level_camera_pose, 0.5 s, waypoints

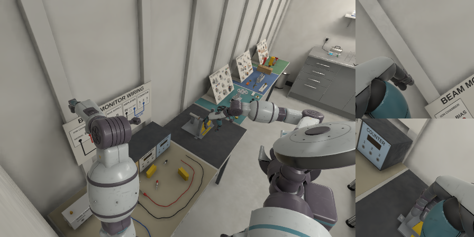R 332 952 1059, -2 100 2, -92 -2 40, 52, tips 21 21 153, 29 94 155, 6 94 155. L -291 502 540, -39 85 36, 62 53 -57, 119, tips 21 14 152, 30 -130 154, 6 -130 154. Base. Camera 1113, 5 64 77, 100 -9 0
R583738515498600502408498540052t500500500i500500500m500500500 L427625385461585536562553443119t500500500i500500500m500500500 B500500500

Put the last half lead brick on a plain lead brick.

R562740486498600500401498510052 L427626385461585536563553443119
